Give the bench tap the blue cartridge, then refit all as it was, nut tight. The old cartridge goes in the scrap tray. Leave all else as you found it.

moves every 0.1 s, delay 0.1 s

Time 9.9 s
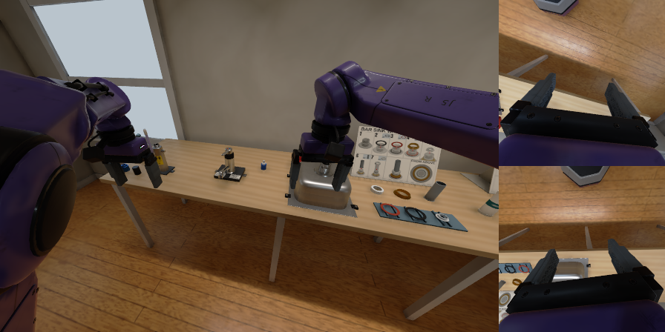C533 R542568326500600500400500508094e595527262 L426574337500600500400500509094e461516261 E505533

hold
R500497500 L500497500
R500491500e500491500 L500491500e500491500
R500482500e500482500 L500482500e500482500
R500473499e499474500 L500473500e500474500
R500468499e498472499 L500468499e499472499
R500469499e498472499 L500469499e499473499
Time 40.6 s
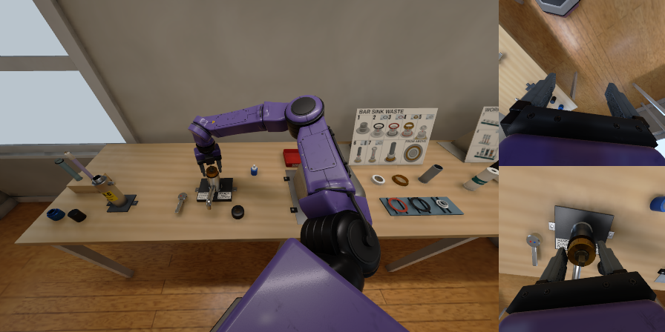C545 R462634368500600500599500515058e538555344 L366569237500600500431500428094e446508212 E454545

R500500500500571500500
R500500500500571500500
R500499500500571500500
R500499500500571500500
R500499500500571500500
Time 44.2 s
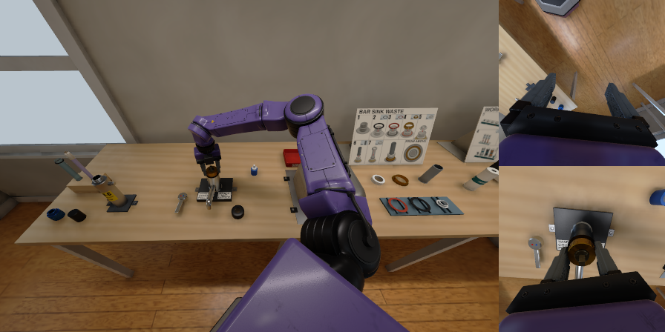C545 R461634368500600500588500548048e537554343 L366569237500600500431500428094e446508212 E454545

R500500500500429500500
R500500500500429500500
R500500500500429501500
R500500500500429501500
R500500500500429501500
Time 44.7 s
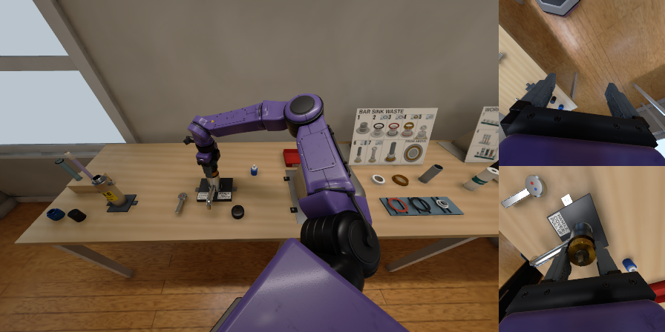C545 R461634368500600500503500600048e538553343 L366569237500600500431500428094e446508212 E454545

R500500500500429500500
R500500500500429500500
R500500500500428500500
R500500500500428500500
R500500500500429500500
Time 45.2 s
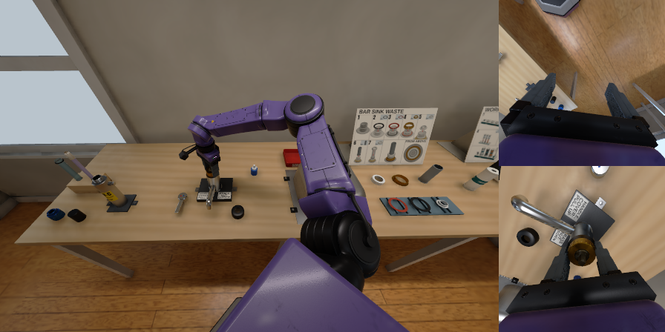C545 R461633368500600500415500553048e537553343 L366569237500600500431500428094e446508212 E454545

R500500500500429500500
R500500500500432500500
R500500500500443500500
R500500500500459500510
R500500500500477500500
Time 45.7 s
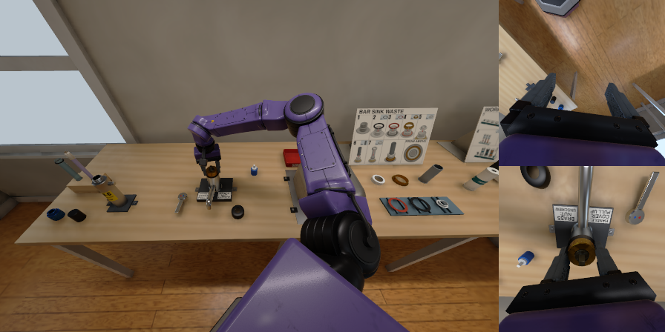C545 R461633368500600500406500467048e537553343 L366569237500600500431500428094e446508212 E454545

hold
R500500500500497500500
R500500500500503500500
R500500500500523500500
R500500500500546500500
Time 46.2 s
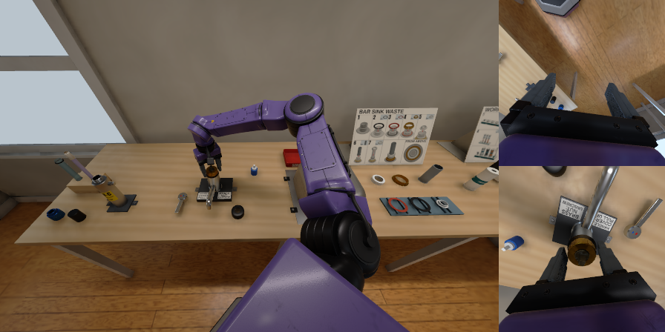C545 R461633369500600500414500449058e537553343 L366569237500600500431500428094e446508212 E454545

R500500500500563500500
R500500500500569500500
R500499499500571500500
R500499499500571500500
R500500499500571500500
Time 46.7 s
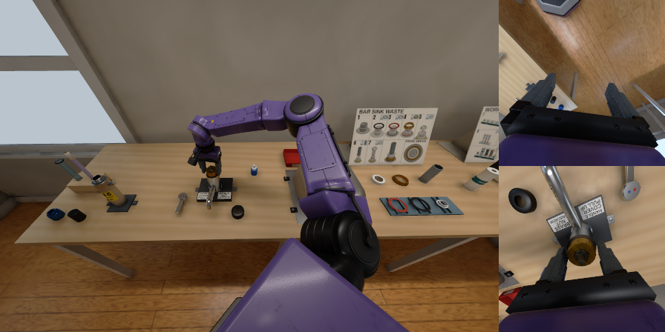C545 R461634369500600500404500528058e537553343 L366569237500600500431500428094e446508212 E454545

R500500500500571500500
R500500500500571500500
R500499500500571500500
R500500500500571500500
R500500500500571500500
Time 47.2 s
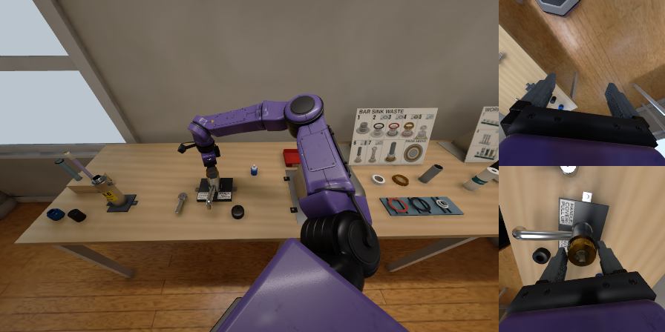C545 R461633368500600500486500599058e538554343 L366569237500600500431500428094e446508212 E454545

R500500500500571500500
R500500500500571500500
R501500500500571500500
R501500500500571500500
R500500500500571500500
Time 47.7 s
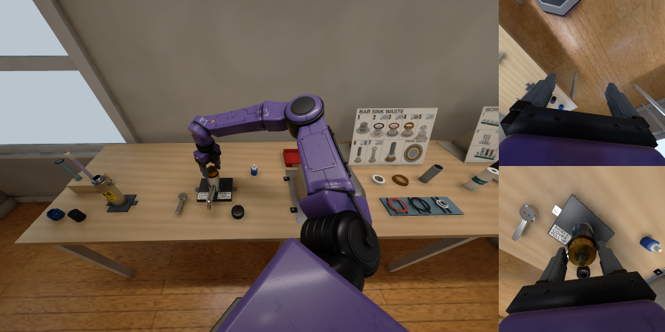C545 R461634368500600500578501562058e538554344 L366569237500600500431500428094e446508212 E454545

R500500500500571500500
R500500500500571499500e498497499
R500500500500571499500
R500499500500571500500
R500499500500571500500
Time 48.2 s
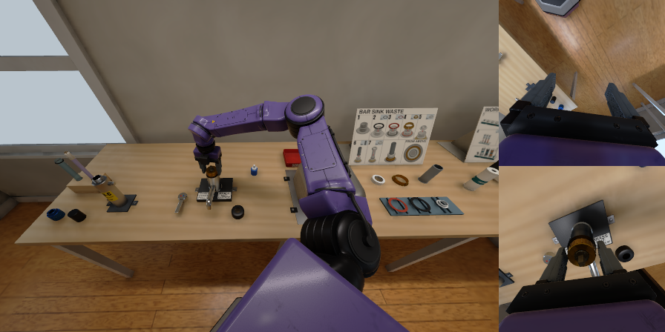C545 R461634368500600500593500464058e538554343 L366569237500600500431500428094e446508212 E454545

R500499500500571500500
R500500500500571500500
R500500499500571500500
R500500499500568500500
R500500499500556500500
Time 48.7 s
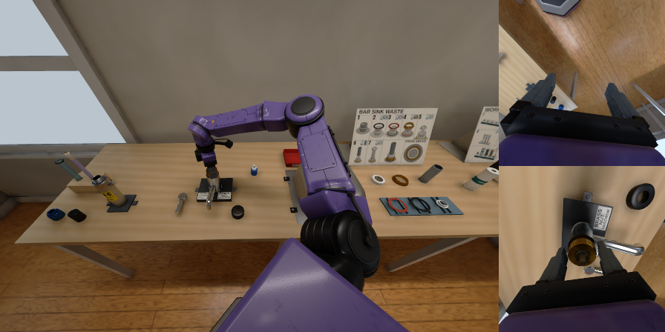C545 R461634369500600500526500403058e538554344 L366569237500600500431500428094e446508212 E454545

R500500500500541500500
R500500500500523500500
hold
R500500500500503500500
R500500500500500500460
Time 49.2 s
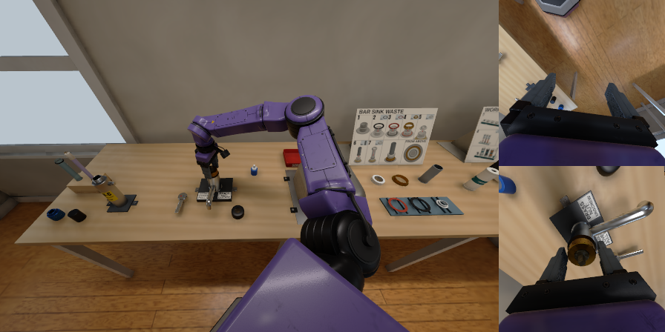C545 R461634368500600500469500405058e538554344 L366569237500600500431500428094e446508212 E454545

R500500500500500500460
R500500500500500500460
R500500500500500500490
R500500500500500500490
R500500500500500500490
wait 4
R500500500500477500500
R500500500500454500500
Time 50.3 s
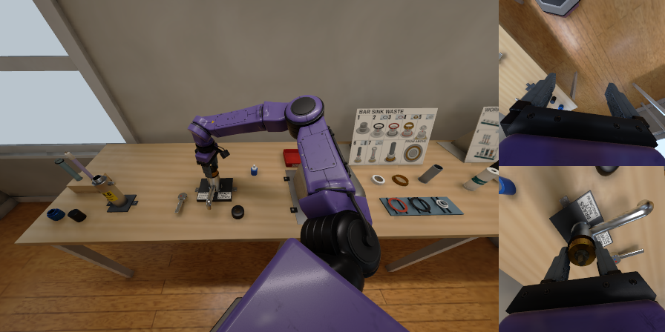C545 R461634368500600500469500405048e538554344 L366569237500600500431500428094e446508212 E454545

R500500500500435500500
R500500500500430500500
R500500500500429500500
R500500500500429500500
R500500500500429500500
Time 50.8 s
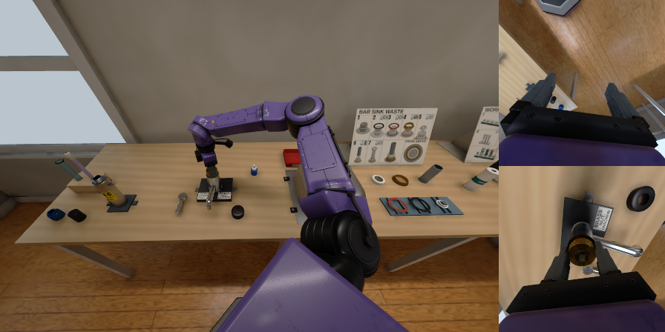C545 R461634368500600500557500418048e538554344 L366569237500600500431500428094e446508212 E454545

R500500500500429500500
R500500500500429500500
R500500500500429500500
R500500500500429500500
R500500500500429500500
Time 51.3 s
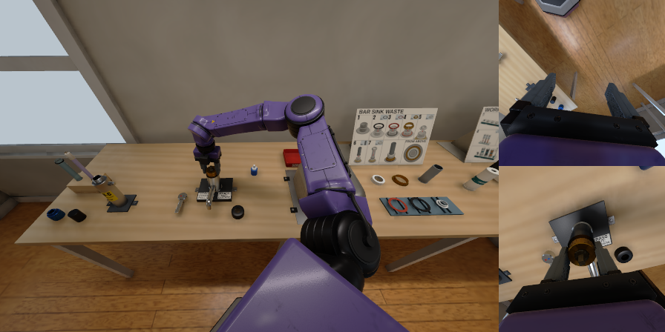C545 R461633368500600500600500497048e538554344 L366569237500600500431500428094e446508212 E454545

R500500500500429500500
R500500500500428500500
R500500500500428500500
R500500500500429500500
R500500500500429500500
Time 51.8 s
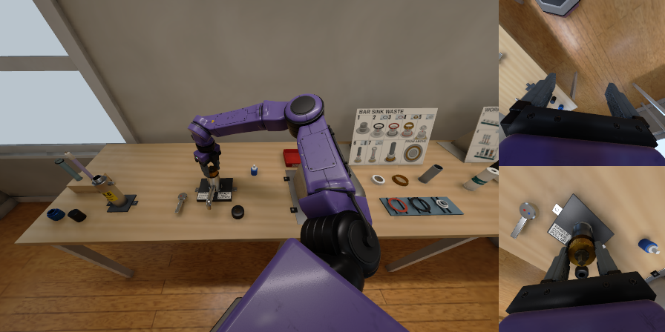C545 R461633368500600500543500590048e538554343 L366569237500600500431500428094e446508212 E454545

R500500500500429500500
R500500500500429500500
R500500500500429500500
R500500500500429500500
R500500500500429500500
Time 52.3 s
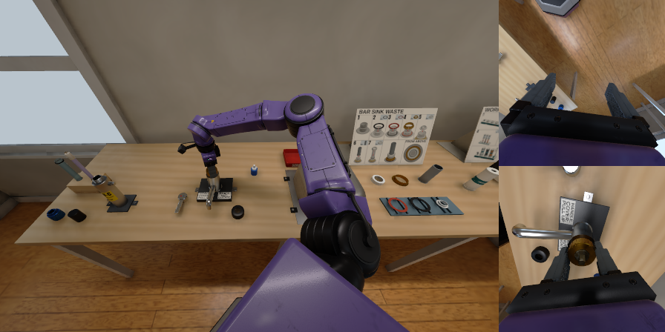C545 R461633368500600500444500583048e537553343 L366569237500600500431500428094e446508212 E454545

R500500500500429500500
R500500500500429500500
R500500500500429500500
R500500500500431500500
R500500500500443500500
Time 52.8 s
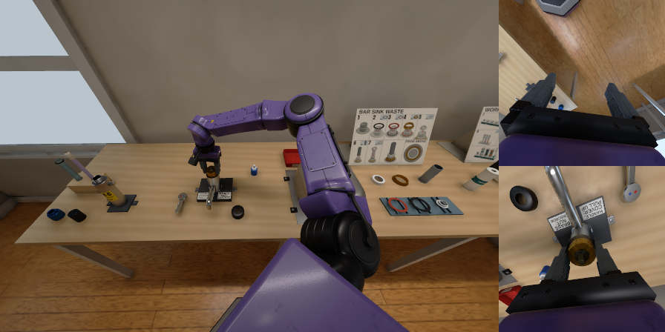C545 R461633368500600500400500494048e537553343 L366569237500600500431500428094e446508212 E454545

R500500500500459500510
R500500500500477500500
hold
hold
hold
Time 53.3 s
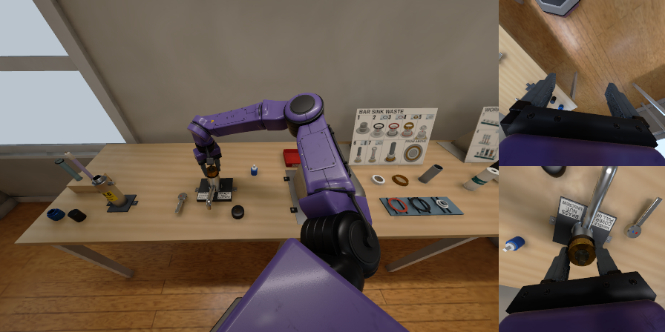C545 R461633368500600500414500449048e537553343 L366569237500600500431500428094e446508212 E454545

hold
R500500500500504500500
R500500500500522500500
R500500500500544500500
R500500500500561501500
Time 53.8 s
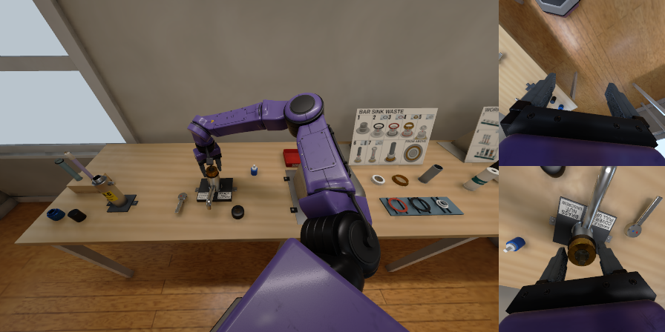C545 R461633369500600500409500459058e537553343 L366569237500600500431500428094e446508212 E454545

R500500500500567501500
R500500500500568500500
R500499500500569500500
R500499500500569500500
R500500499500569500500
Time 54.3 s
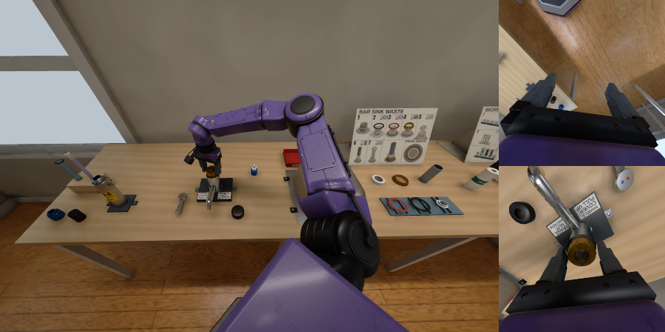C545 R461633369500600500410500544058e537553343 L366569237500600500431500428094e446508212 E454545

R500500499500569500500
R500500500500569500500
R500499500500569500500
R500500500500569500500
R500500500500569500500
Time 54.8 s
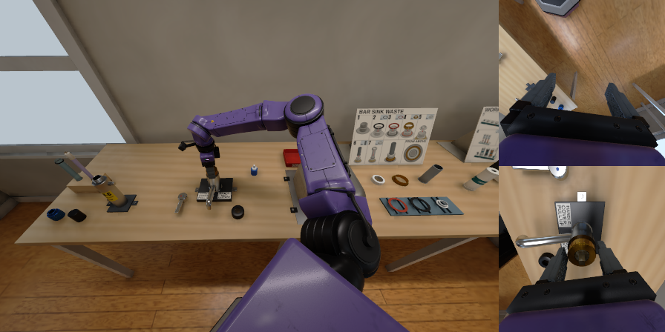C545 R461633368500600500500500600058e538554343 L366569237500600500431500428094e446508212 E454545

R500500500500566500500
R501500500500555500500
R501500500500540500500
R500500500500523500500
hold
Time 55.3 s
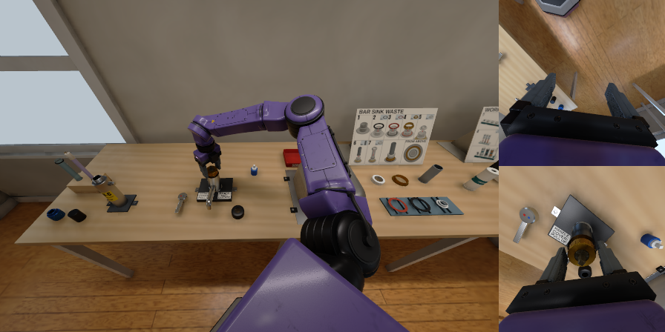C545 R462633368500600500571500571058e538554344 L366569237500600500431500428094e446508212 E454545

hold
R500500499500500500460
R500500500500500500460
R501500500500500500460
R500500500500500500490
